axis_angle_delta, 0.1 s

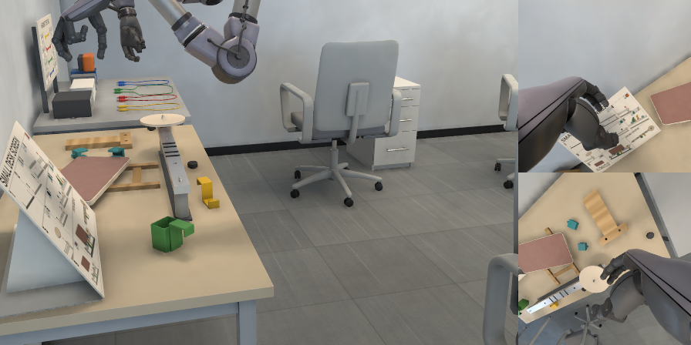R 347 -348 1096, -30 88 -36, 16 -33 -93, 49, tips 15 15 124, 23 79 125, 5 79 125, -11 40 66, -27 38 59. L 469 330 1172, 0 0 -100, -100 0 0, 52, tips 15 -13 124, 24 -80 125, 5 -81 126, -11 -40 66, -27 -37 60. Base. Camera 378 1628 1336, -21 -92 -34, -97 23 -1

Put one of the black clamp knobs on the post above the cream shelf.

right position: -0.8 -4.5 -3.7; rotation: -0.95 -0.32 -0.03 15.2; gripper: 4.9; thumb: 0.0 0.0 0.0; index: 0.0 0.0 0.0; middle: 0.0 0.0 0.0; ring: 0.0 0.0 0.0; little: 0.0 0.0 -0.1
left position: 0.0 0.0 0.0; rotation: 0.96 0.18 0.21 0.1; gripper: 5.3; thumb: 0.0 0.1 0.0; index: 0.0 0.0 0.0; middle: 0.0 0.0 0.0; ring: 0.0 0.0 -0.1; little: 0.0 0.0 0.0
base: 0.0 0.0 0.0
